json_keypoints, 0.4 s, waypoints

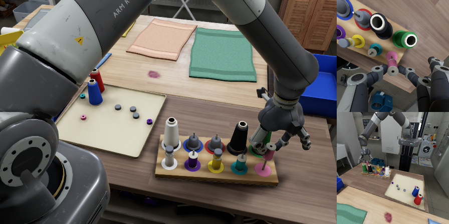R 543 -365 954, 3 -4 -100, 66 -75 5, 22, tips 0 -24 175, 30 99 175, 0 21 178, -30 99 175. Base. Camera -98 -311 1620, 68 28 -68, 39 -92 0
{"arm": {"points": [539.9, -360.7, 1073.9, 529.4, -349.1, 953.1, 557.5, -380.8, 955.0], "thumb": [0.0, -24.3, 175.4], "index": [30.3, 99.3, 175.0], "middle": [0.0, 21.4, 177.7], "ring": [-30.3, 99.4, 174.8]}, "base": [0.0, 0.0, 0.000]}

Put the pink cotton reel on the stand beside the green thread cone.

{"arm": {"points": [540.0, -360.9, 1029.6, 534.5, -354.1, 909.1, 553.3, -375.3, 910.4], "thumb": [0.0, -12.6, 171.5], "index": [30.3, 99.1, 175.1], "middle": [0.0, 4.9, 171.3], "ring": [-30.3, 99.3, 174.9]}, "base": [0.2, 0.0, 0.000]}
